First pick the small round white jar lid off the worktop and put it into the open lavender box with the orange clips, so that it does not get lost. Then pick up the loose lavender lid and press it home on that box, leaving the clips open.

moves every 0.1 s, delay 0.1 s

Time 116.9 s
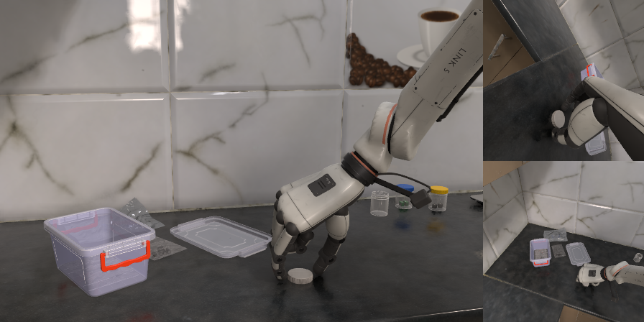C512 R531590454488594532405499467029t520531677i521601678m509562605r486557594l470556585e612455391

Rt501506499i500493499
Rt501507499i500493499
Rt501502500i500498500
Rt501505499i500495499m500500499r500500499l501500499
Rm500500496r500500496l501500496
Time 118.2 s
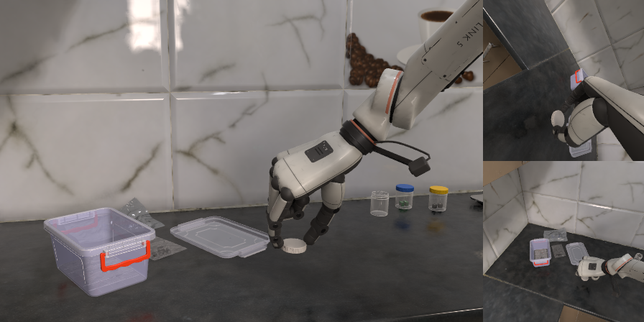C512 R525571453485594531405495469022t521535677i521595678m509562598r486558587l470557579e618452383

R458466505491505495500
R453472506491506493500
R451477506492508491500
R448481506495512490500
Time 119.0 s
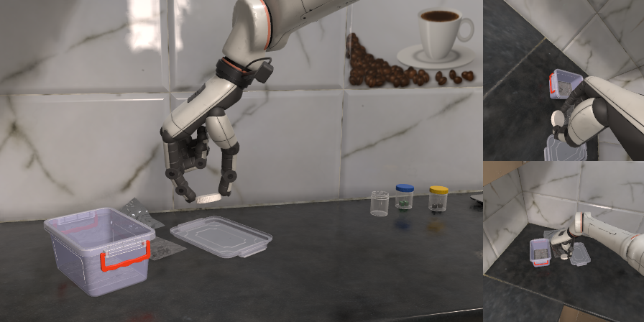C512 R484554457518597514402518501022t521535677i521595678m509562598r486558587l470557579e589464396

R447496505507525498500
R451499504509525501500
R453501504511525503500
R456504503512525506500
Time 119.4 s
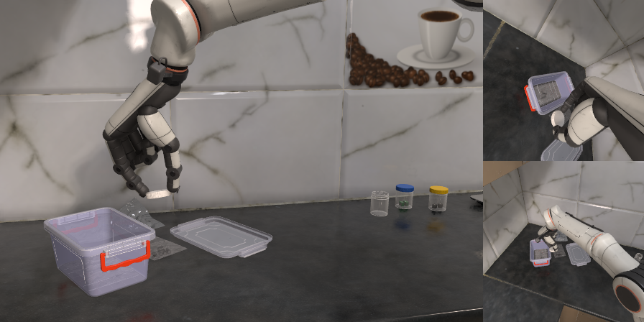C512 R462554459525595516410517540022t521535677i521595678m509562598r486558587l470557579e571477397

R459506503512524508500
R463509503512523510500
R467512502512521511500
R474516501510515508500t499505499i501495499m500500499r500501499l500500499
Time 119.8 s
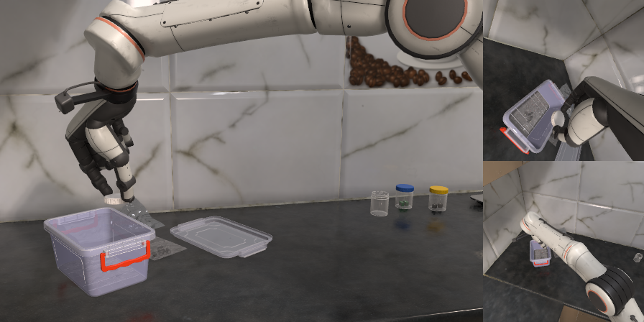C512 R445558461520596522429498570022t521535677i521595678m509562598r486558587l470557579e558490394

R483518501506508505500
R493513501503503502500
R499504500
hold
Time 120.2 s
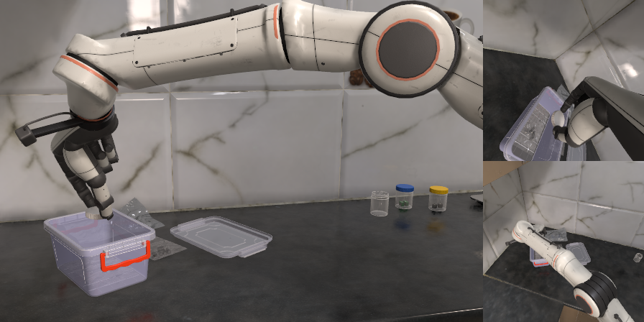C512 R439563461518595526435492576022t520535677i521595678m509562597r486559586l469557578e553497393

hold
R501507499
R500516499501499500500
R500525499
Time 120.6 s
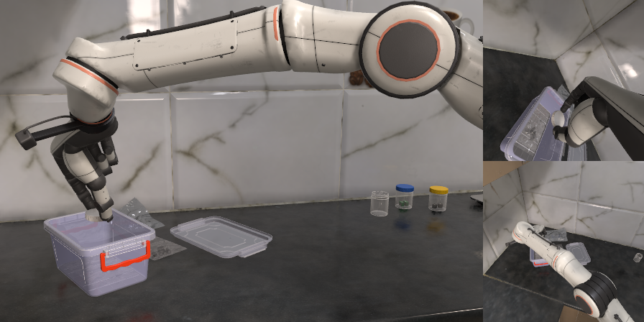C512 R439567461518595526434491575022t520535677i522595678m509562597r486559586l469557578e552498393

R500529499
R501531499
R501531499
R501523499
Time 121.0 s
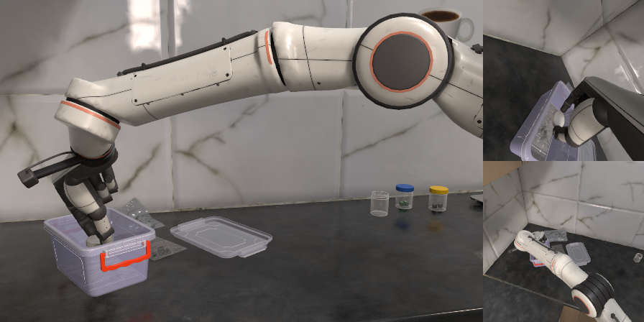C512 R439581461518595527434491575022t520535677i522595678m509562597r486559586l469557578e551501393

R501516499
R502508499
hold
R501497500
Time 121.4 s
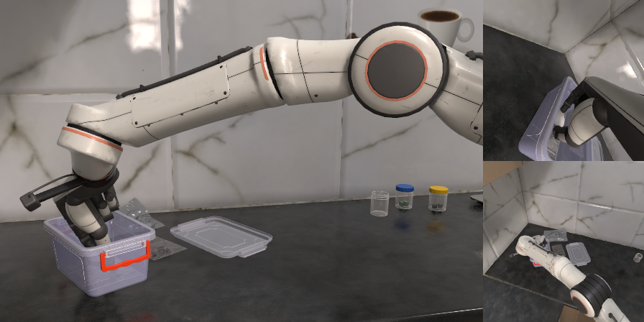C512 R439585461518595527434491575022t520535677i522595678m509562597r486559586l469557578e550502393

hold
hold
R501501499t501505500l501500500
R501504499
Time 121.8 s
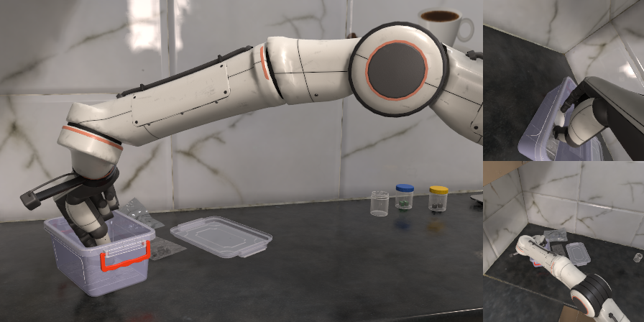C512 R439585461517595527434491575022t520535677i522595678m509562597r486559586l469557578e550503393

R501505499
R502504500t501506499
R502504500
R501498499
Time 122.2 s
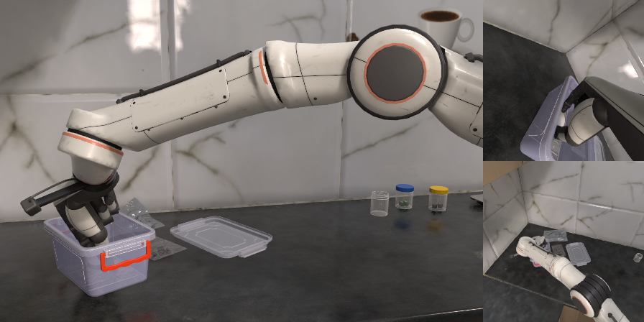C512 R439587461518595527434491575021t520535677i521595678m509562597r486559586l470557578e550503393

hold
hold
hold
hold
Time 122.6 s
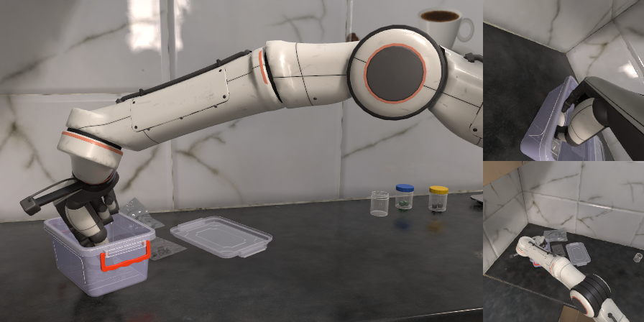C512 R439587461518595527434491575021t520535677i521595678m509562597r486559586l470557578e550503393

hold
hold
R502499500
Rt501501499i500500499m500500502r499499502l500499502
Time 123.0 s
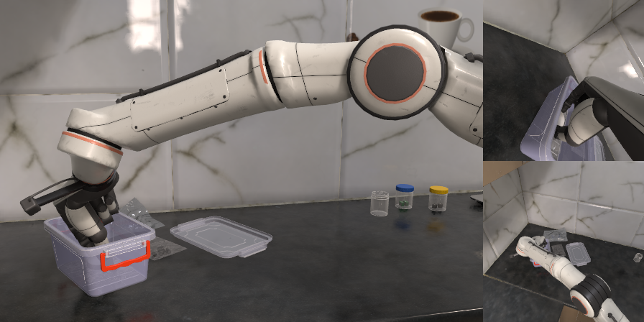C512 R439587461518595527434491575021t520535677i521595678m509562597r486559586l470557578e550503393

Rt501492500i500509500m500500503r499500503
R501498499t501488500i500514500m500500503r500500503l500499502
Rt500488500i500513500m500500503r500500503l500500502
Rt500493500m500500506r500500503l500500502
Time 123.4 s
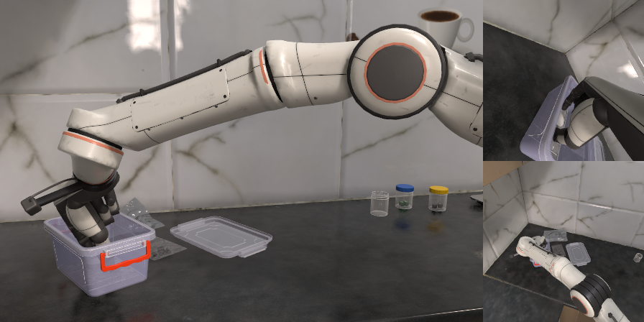C512 R439586461517595527434491575038t521525677i521608678m509562600r486558589l469556581e550503393

Rr500500503l501500502
Rr500500503l501500502
Rr500499502l501500502
hold
R501496500r500499501l500499501
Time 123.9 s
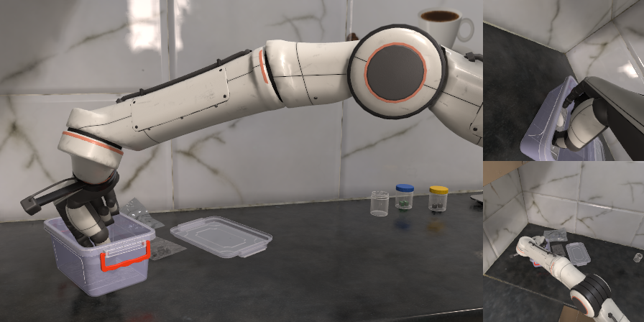C512 R439586461517595527434491575042t521522677i521610678m509562605r486558593l470556584e550503393

R501488500
R501478499
R502467499
R501460499
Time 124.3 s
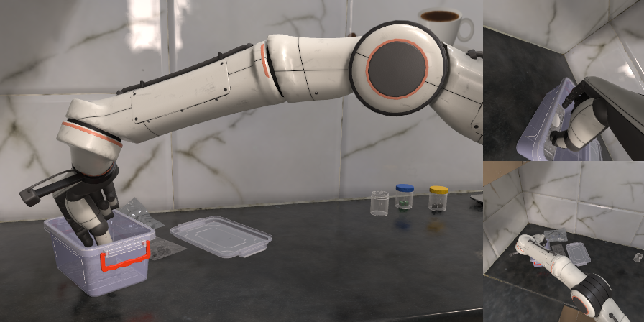C512 R439580461517595527434491575042t521522677i521610678m509562605r486557594l469555584e551500393

R501457500
R501460499
R502467499
R502477499
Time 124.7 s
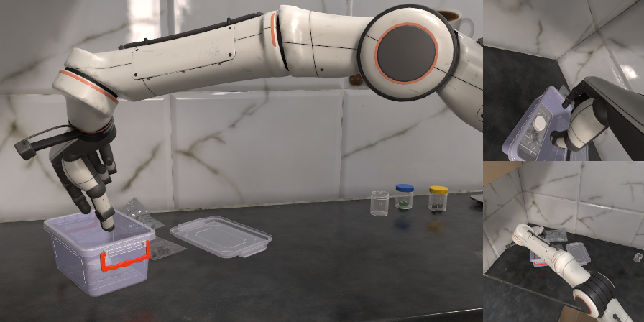C512 R439563461517595527434491575042t521522677i521610678m509562605r486557594l469555584e553497393

R501488500
hold
hold
hold
